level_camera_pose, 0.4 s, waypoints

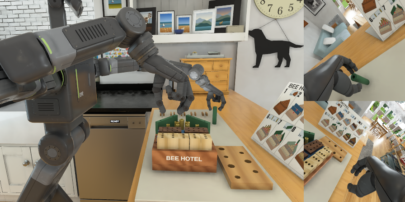R 47 140 509, 0 100 0, 100 0 -6, 28, tips 15 25 125, 23 68 125, 6 68 126, -10 40 66, -21 39 60. L 336 301 1080, 0 100 0, -100 0 7, 35, tips 15 -22 125, 23 -72 126, 6 -72 126, -10 -40 66, -21 -39 60. Base. Camera 404, -1 23 97, 100 2 0
R512535377500600500600500494028t500500500i500500500m500500500r500500500l500500500 L584575520500600500400500507035t500500500i500500500m500500500r500500500l500500500 B500500500

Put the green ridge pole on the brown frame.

R512535377500600500600500494029m499500500r501500500 L584575520500600500400500507012t501490500i498513499m498512500l500501500
